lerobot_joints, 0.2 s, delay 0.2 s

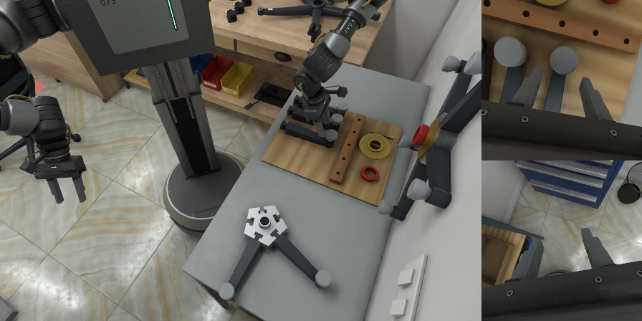R joints 101 29 -147 144 -70 -63 38, 412 -334 173, 55 -13 -82, -23 -97 0, 56. L joints 69 74 -107 130 -69 -51 12, 335 485 98, 27 30 -91, 74 -67 0, 54. Torso joints 914. Camera 896 90 884, -54 9 -83, 25 97 -7
{"right_j1.pos": 101.0, "right_j2.pos": 29.4, "right_j3.pos": -147.0, "right_j4.pos": 143.9, "right_j5.pos": -70.3, "right_j6.pos": -62.7, "right_j7.pos": 38.1, "right_grip.pos": 51, "left_j1.pos": 69.3, "left_j2.pos": 73.6, "left_j3.pos": -107.1, "left_j4.pos": 129.9, "left_j5.pos": -68.7, "left_j6.pos": -50.9, "left_j7.pos": 11.9, "left_grip.pos": 49, "t1.pos": 913.8}

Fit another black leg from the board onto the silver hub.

{"right_j1.pos": 101.0, "right_j2.pos": 29.6, "right_j3.pos": -146.9, "right_j4.pos": 143.9, "right_j5.pos": -70.3, "right_j6.pos": -62.8, "right_j7.pos": 37.8, "right_grip.pos": 51, "left_j1.pos": 70.1, "left_j2.pos": 74.8, "left_j3.pos": -105.0, "left_j4.pos": 131.5, "left_j5.pos": -68.3, "left_j6.pos": -33.9, "left_j7.pos": 11.3, "left_grip.pos": 49, "t1.pos": 913.8}
